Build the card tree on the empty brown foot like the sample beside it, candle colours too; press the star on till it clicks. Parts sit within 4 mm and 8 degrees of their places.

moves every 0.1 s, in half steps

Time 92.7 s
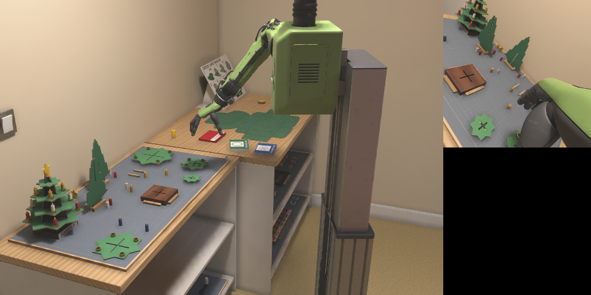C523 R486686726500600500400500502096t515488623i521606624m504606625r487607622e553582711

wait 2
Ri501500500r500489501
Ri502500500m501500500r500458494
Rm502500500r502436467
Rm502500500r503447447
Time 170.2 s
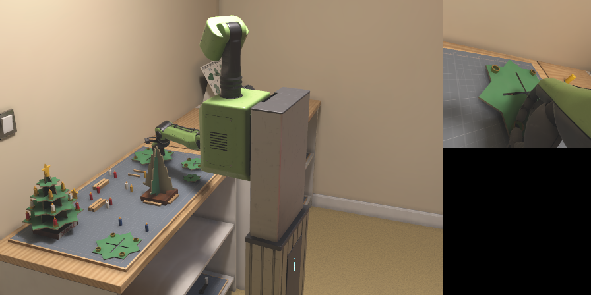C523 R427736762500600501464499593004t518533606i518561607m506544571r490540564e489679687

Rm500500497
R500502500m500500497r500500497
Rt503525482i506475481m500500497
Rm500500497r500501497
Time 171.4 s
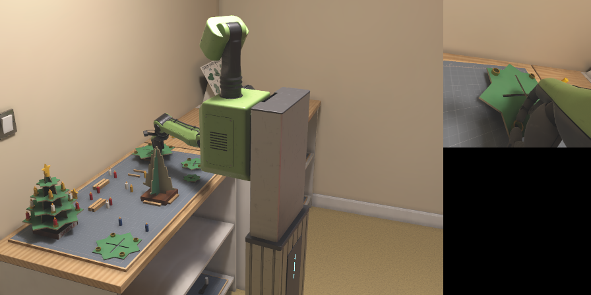C523 R427728762501600501466500594004t518534607i518561609m506545563r490542556e489678688

hold
hold
R506498497502504501500
R518496492502506501500
R538494483502512501500
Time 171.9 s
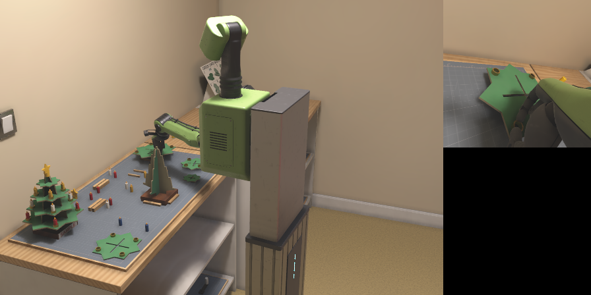C523 R429727761500600501468499595004t518534607i518561609m506545563r490542556e491680688

R553490473502516501500
R562488462503518502500
R562484453503518502500
R552486454502514501500
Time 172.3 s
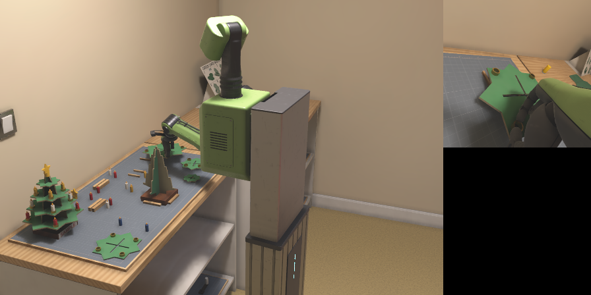C523 R440725754499600503479497598004t518534607i518561609m506545563r490542556e505688685

R538488462502510501500
R525492473500506500500t502524483i506474479r500501500
R516496484500504500500
R507498492
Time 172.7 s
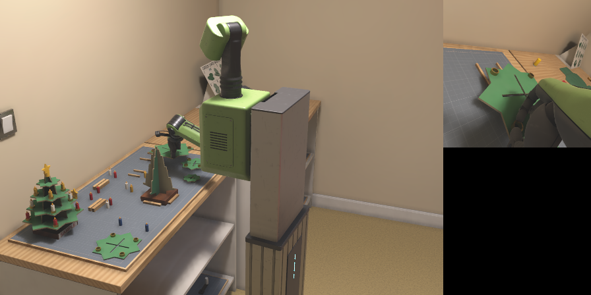C523 R446723748498600504485496599004t518534607i518561609m506545563r490543556e513691684

hold
hold
hold
R500492500
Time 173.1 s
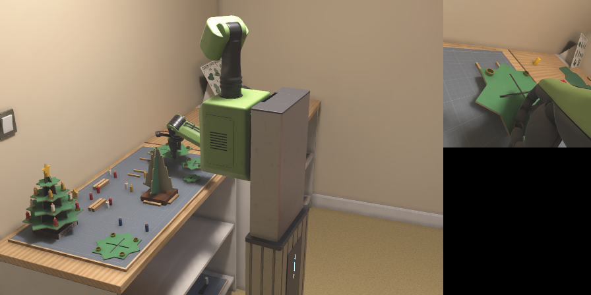C523 R447723748499600504485496599004t517534607i518561609m506545563r490543556e513691683

R500482500e500484500
R500470500e500470500
R501460498e503458499
R503454499e502456501
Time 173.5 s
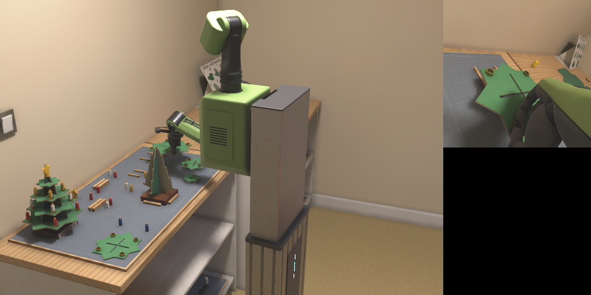C523 R446718748499600503485496599004t517534607i518561609m506545563r490543556e513686684

R502444501e501452503
R502442501e500452504
R500446500e499452502
R500450500e500454500
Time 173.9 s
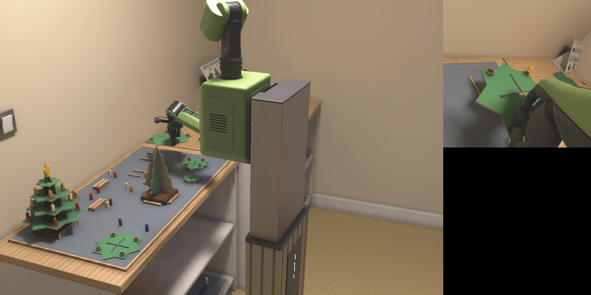C523 R447707748499600504485496599004t517534607i518561609m506545563r490543556e513676684

R500452500e500454500
R501454498e502454501
R503452499e502454501
R503450499e502454501
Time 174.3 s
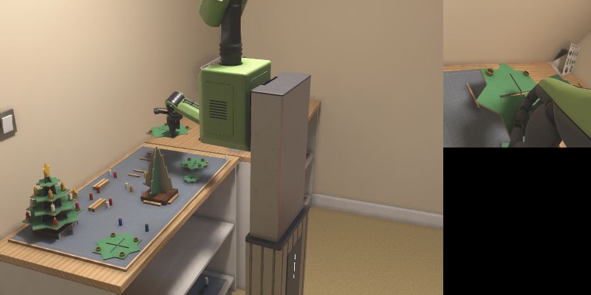C523 R447697748499600504485496599004t517534607i518561609m506545563r490543556e513666684

R502452501t504524484i506474478e500454500
R500452500e500454500
R500452500e500454500
R500452500e500454500
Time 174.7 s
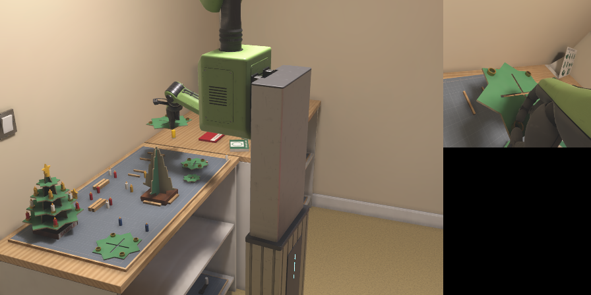C523 R447687748499600504485496599004t517534607i518561609m506545563r490543556e513656684

R500452500e500454500
R500452500e502454501
R503454499e502454501
R503460499e503456499
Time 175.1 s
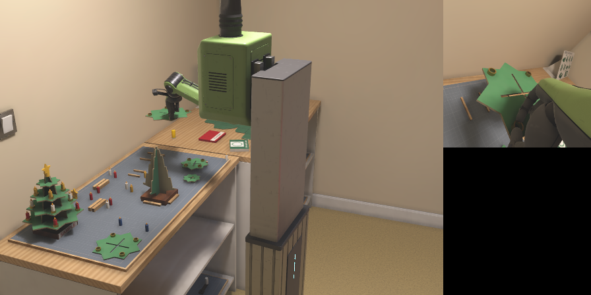C523 R446677748499600504485496599004t517534607i518561609m506545563r490543556e513646684

R502470501e503462499
R500482500e501478498
hold
hold
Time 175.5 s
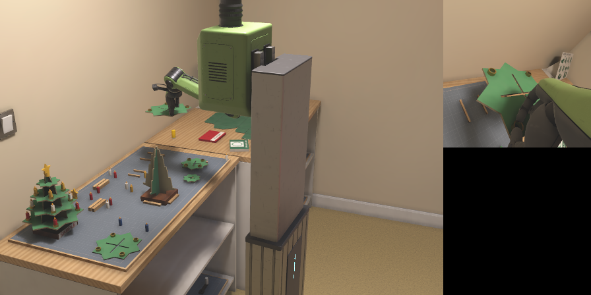C523 R447673748499600503485496599004t517534607i518561609m506545563r490543556e513641683

hold
hold
hold
B497500500
B488500500
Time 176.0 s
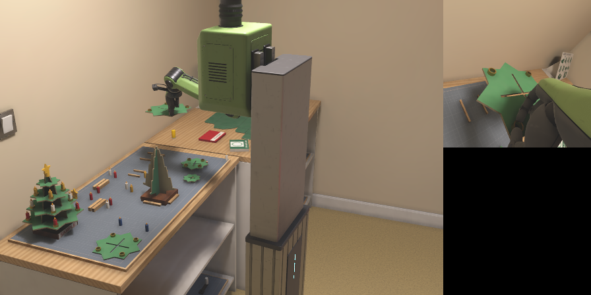C523 R447673748499600503485496599004t517534607i518561609m506545563r490543556e514641683

B473500500
B457500500
B446500500
B442500499
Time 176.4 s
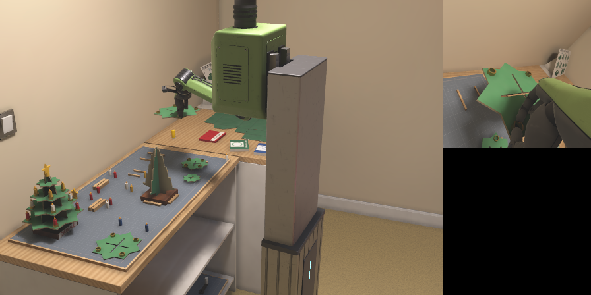C523 R460674741499600503485497599004t517534607i518561609m506545563r490543556e527641676

B444500499
B452500500
B464500500
B481500500
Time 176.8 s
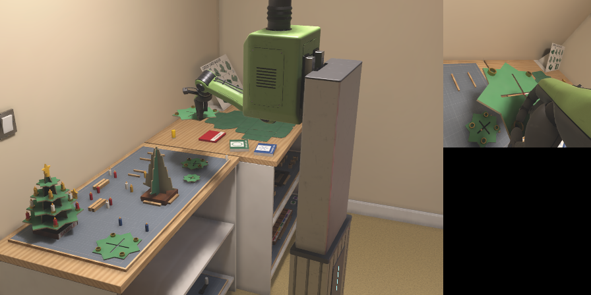C523 R478673732498600504485496599004t517534607i518561609m506545563r490543556e545641667

B494500504
B501500514
B501500528
B501500542
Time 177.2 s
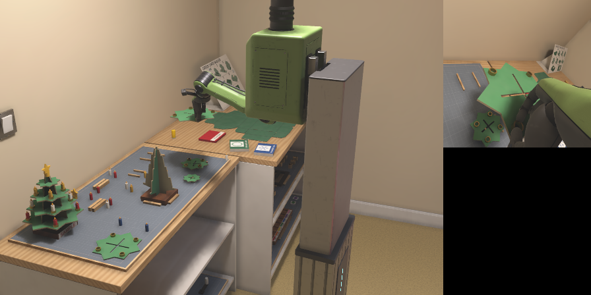C523 R474674729498600503482496598004t517534607i518561609m506545563r490543556e543641666

R500496496t504524485 B500500554
B500500564
B499500572
R497500500 B500500577
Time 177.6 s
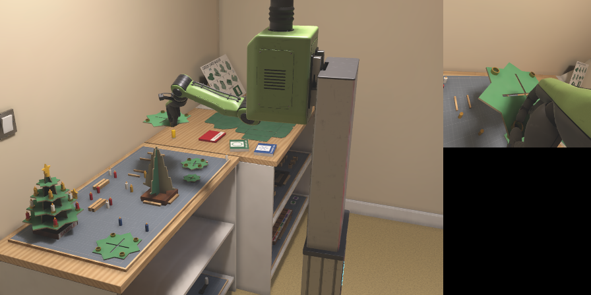C523 R447673712498600503465496594004t518533607i518560609m506545563r490543556e526641663

B500500579
B500500579
B500500576
B500500570
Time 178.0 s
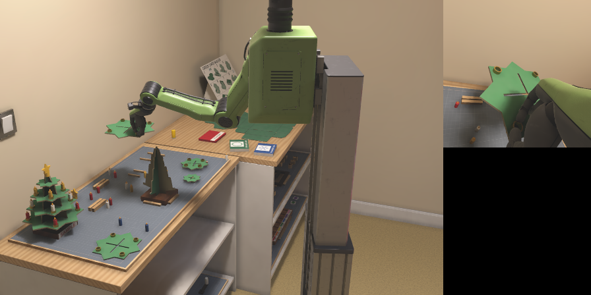C523 R417673685497600502445497583004t519533607i518560609m506545563r490543556e505641654

B500500562
B500500551
R503498501 B500500539
B500500526
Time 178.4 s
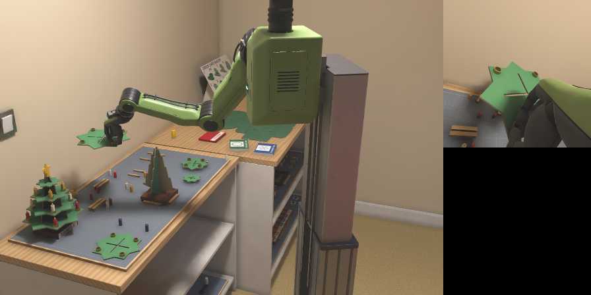C523 R400673663497600502433497574004t519533607i518560609m506545563r490543556e492641646

R504498503 B500500512
hold
hold
hold
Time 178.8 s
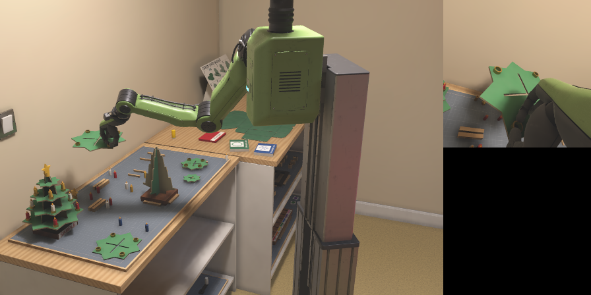C523 R399673660497600502431496572004t519533607i518560609m506545563r490543556e490641645

hold
hold
R506504499498504501500
R516510501497508499500
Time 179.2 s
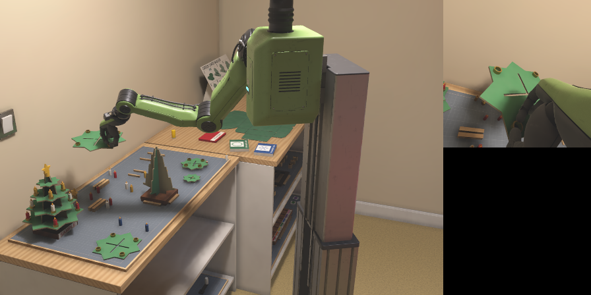C523 R399673660497600502432497573004t519533607i518560609m506545563r490543556e491641645

R526516504495514498500
R529518502494518496500
R527518501495516498500
R518510501497510499500
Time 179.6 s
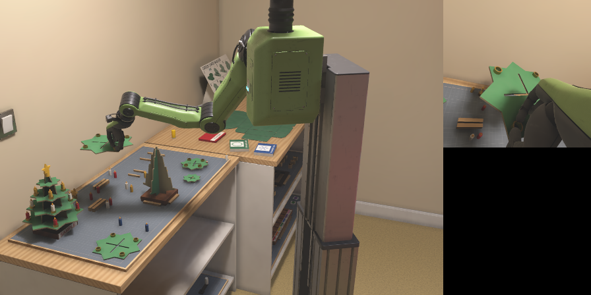C523 R404677660498600498440501580004t519533607i518560609m506545563r490543556e493642646

R509504500499506498500
hold
R500500500
hold
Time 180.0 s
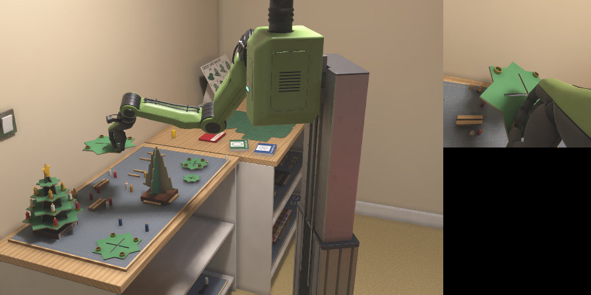C523 R405678660499600497442502582004t519533607i518560609m506545563r490543556e494643646

B500500499
Rt501525484i506475478 B500500490
B500500475
R503498503501500502500 B500500464
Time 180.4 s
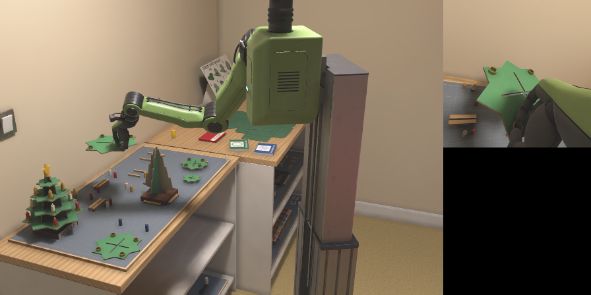C523 R409678666499600497446502584004t517533607i518560609m506545563r490543556e496643648

B500500467
B500500483
R498498497
hold
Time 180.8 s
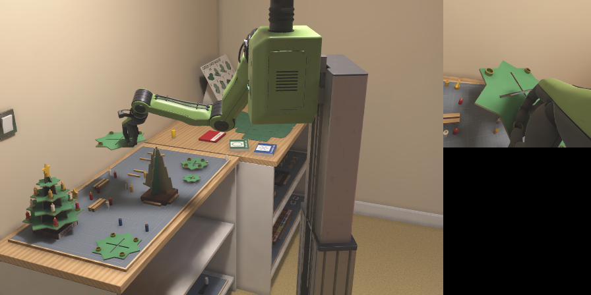C523 R414678673498600497450501586004t517533607i518560609m506545563r490543556e501643651

hold
hold
hold
hold
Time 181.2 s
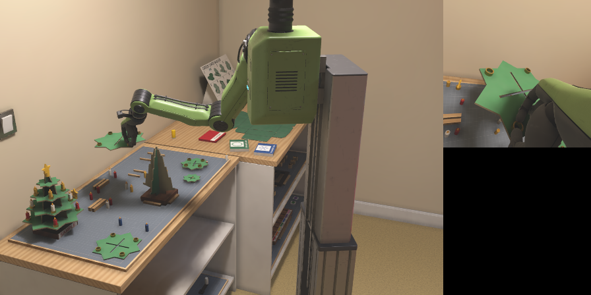C523 R414678673498600497449502586004t517533607i518560609m506545563r490543556e501643651

R500500500
hold
hold
hold
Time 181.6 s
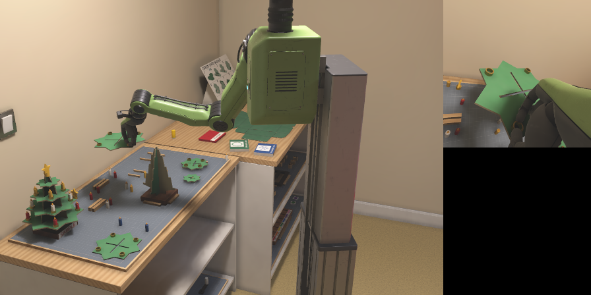C523 R414678672498600497449501586004t517533607i518560609m506545563r490543556e501643651

hold
R502498503
hold
hold
hold
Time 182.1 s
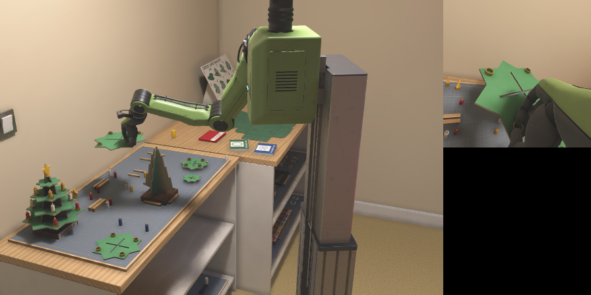C523 R414678673498600498449501586004t517533607i518560609m506545563r490543556e501643651

R513496499501504502500
R530490497501508502500
R556486489502514503500
R581488482502520503500
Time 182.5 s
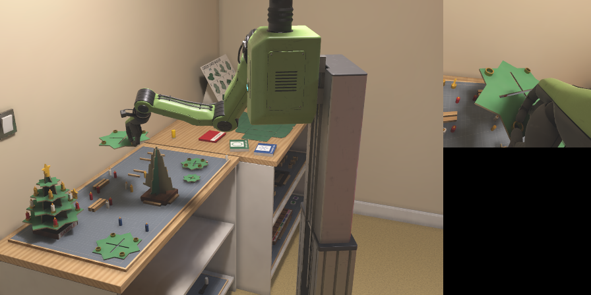C523 R420676672497600498454500589004t517533607i518560609m506545563r490543556e506643653

R598498470499522503500
R601508464498520504500
R589518463497516502500
R570522470496514500500
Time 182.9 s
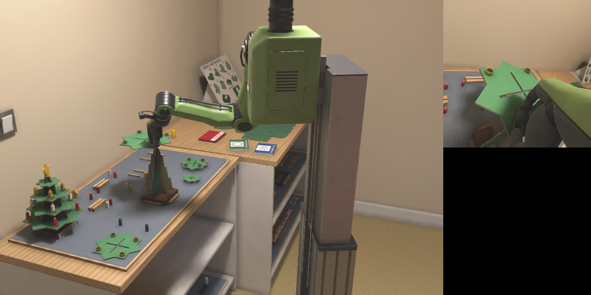C523 R439677666494600497467500594004t517533607i518560609m506545563r490543556e522645657

R545518479496510500500t504524484
R527512487
R512506493498502501500
R505502497
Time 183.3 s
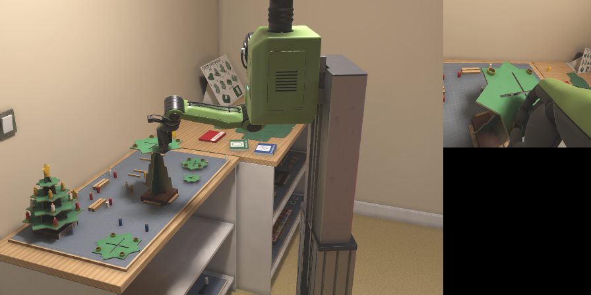C523 R446680663493600495471502596004t517533607i519560609m506545563r490543556e529646657

hold
hold
R498502501501496497500
R499504503502492496500
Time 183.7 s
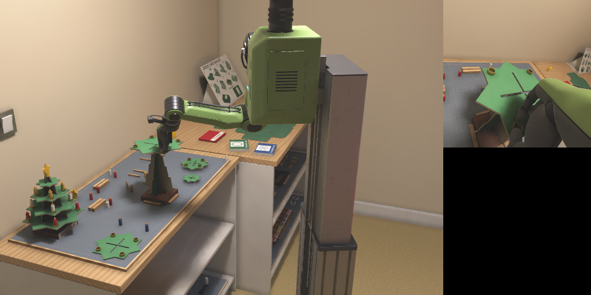C523 R446681662494600496470503595004t518533607i519560609m506545563r490543556e528646657

R499504503
hold
R500506500
R500510500
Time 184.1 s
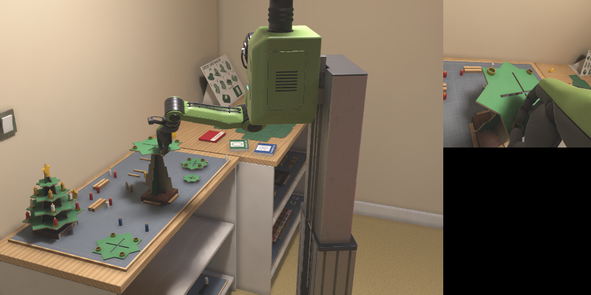C523 R446682663495600496468503595004t518533607i519560609m506545563r490543556e529646657

R500508500500500500500
hold
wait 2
R501500502
R501504502501498502500
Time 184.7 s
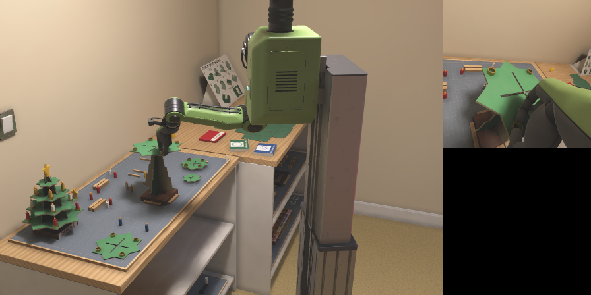C523 R446683663495600495468503595004t518533607i519560609m506545563r490543556e529646656

R503510501
R503512501500500500500
hold
hold
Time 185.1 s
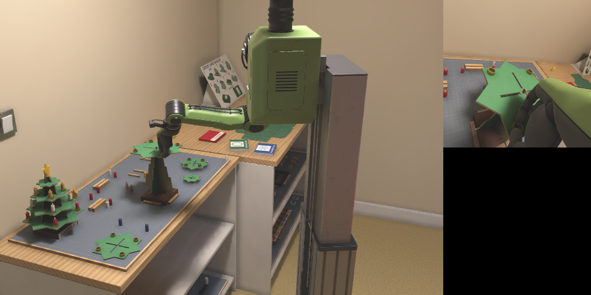C523 R446685663495600495467503594004t518533607i519560609m506545563r490543556e530646656

hold
hold
R500500500
R500510500e500510500
R500524500e500526500
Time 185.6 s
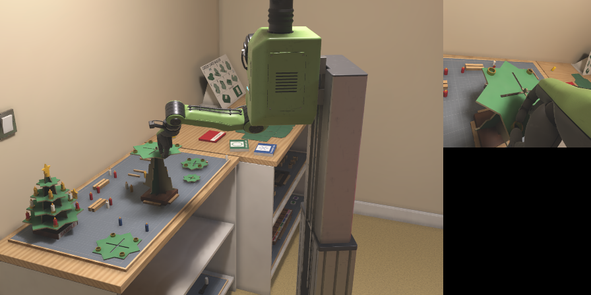C523 R446686663495600495467503594004t518533607i519560609m506545563r490543556e530647656

R500536500e500538500
R500536500e500536500
R500526500e502524499
hold
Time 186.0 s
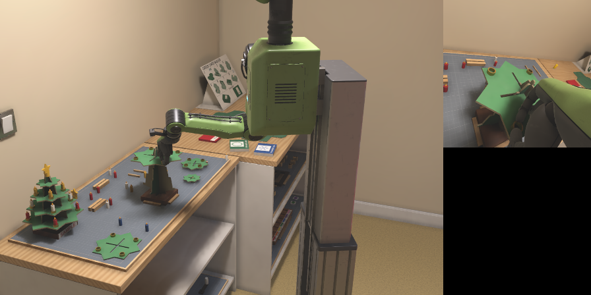C523 R446693663495600495467503594004t518533607i519560609m506545563r490543556e530654656

hold
hold
hold
hold
R500508500e500508500
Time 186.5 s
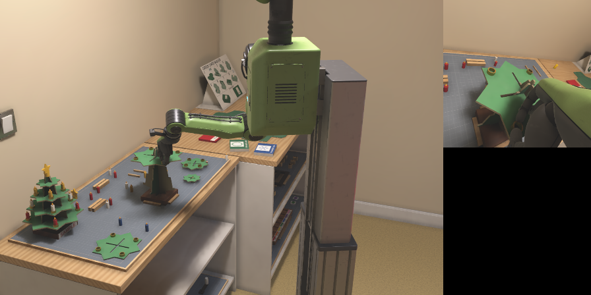C523 R446693663495600495467503594004t518533607i519560609m506545563r490543556e530654656

R500524500e500524500
R500540500e500540500
R500546500e500546500
R500542500e500542500
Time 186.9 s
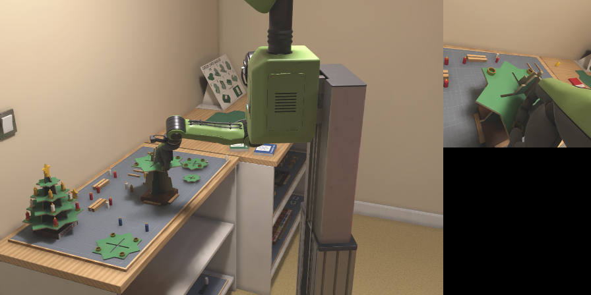C523 R446700663495600495467503594004t518533607i519560609m506545563r490543556e530661656

R499528498e500530500
Re500512500
hold
hold
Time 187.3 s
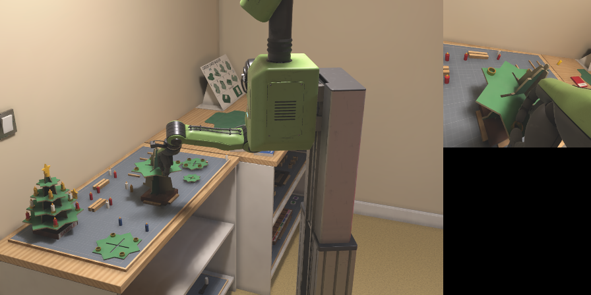C523 R446704663495600495467503594004t518533607i519560609m506545563r490543556e530665656

R503500501
hold
R500502500
R500512500e500512500
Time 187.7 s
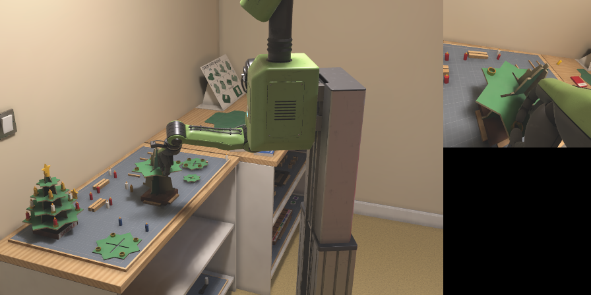C523 R446704663495600495467503594004t518533607i519560609m506545563r490543556e530665656

R500530500t504525485i506475478e500528500
R500544500e500542500
R500546500e500546500
R500540500e500540500
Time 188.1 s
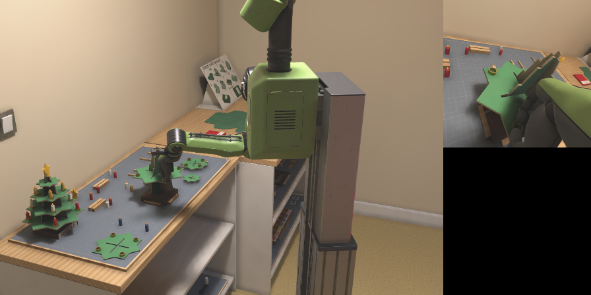C523 R446712663495600495467503594004t518533607i518560609m506545563r490543556e530673656

R500524500e500524500
hold
hold
hold
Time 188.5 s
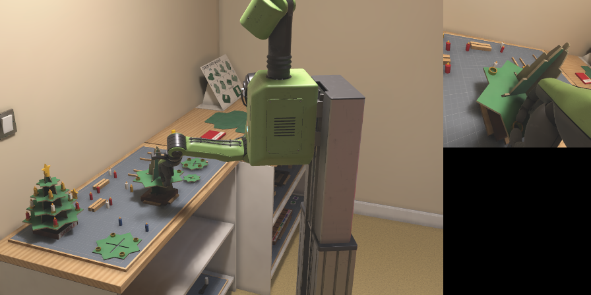C523 R446715663495600495467503594004t518533608i518560609m506545563r490543556e530676656

hold
R500508500500500500500
R500518500498498501500
R500532500498498501500
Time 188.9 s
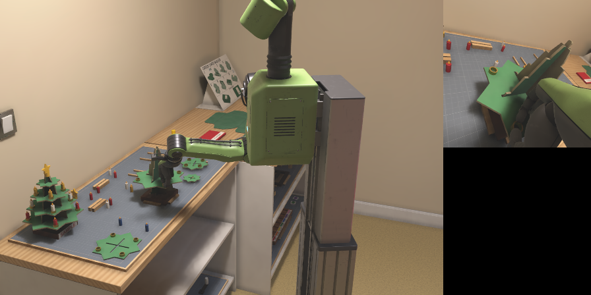C523 R446717663495600494467504594004t518533608i518560608m506545563r490543556e530677656

R501538502497498502500
R501534502
R500522500497500499500
R500510500
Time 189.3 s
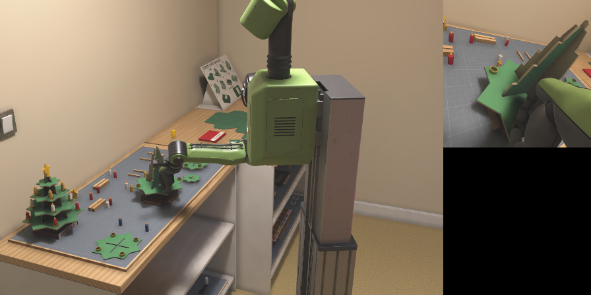C523 R446723663494599492466506594004t518533608i518560608m506545563r490543556e532678654

R500502500500500500500
hold
hold
Rt502514493i503486491
Rt500499500i500499500
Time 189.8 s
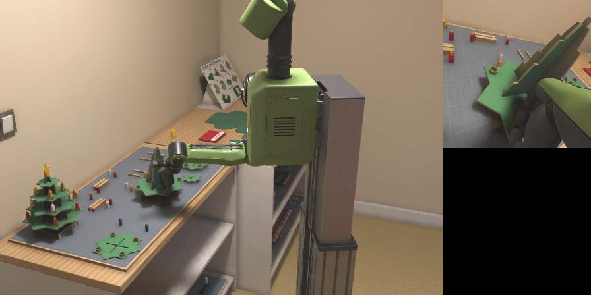C523 R446724663494599491466506594005t518533608i518559608m506545563r490543556e532678654

Rt500498500i500501500
Rt500497501i500503500
Rt500496500i500505500
Rt500495500i499507500m500499504r500499503
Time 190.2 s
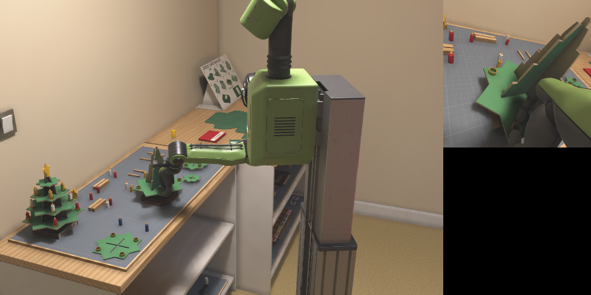C523 R446724663494599492466506594009t518530608i518562608m506545563r490543556e532678654

Rt500497499m500499507r500497506
Ri499503499m500498507r500497507
Rm500500506r500498506
Rt499500499m500500505r500500504
